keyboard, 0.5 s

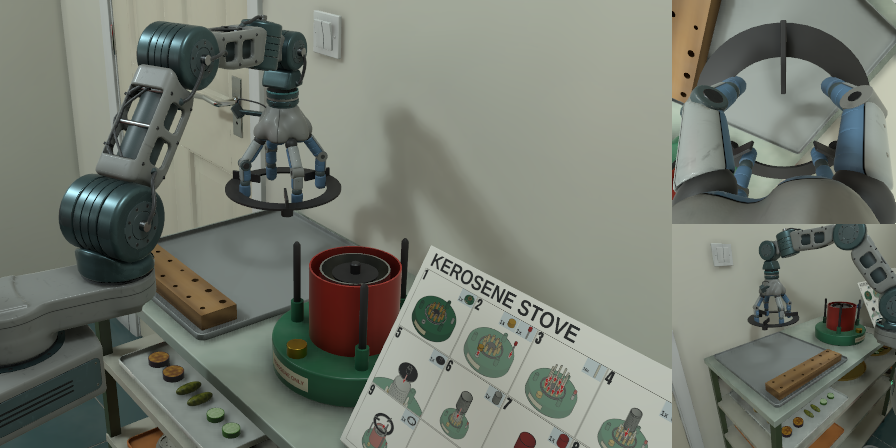R -91 580 1526, 0 100 1, 93 -1 38, 131, tips 0 -76 160, 75 0 160, 0 74 160, -75 0 160. Camera 752, 1 40 92, 100 -2 0

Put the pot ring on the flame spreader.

> d40 r31 s107 z29
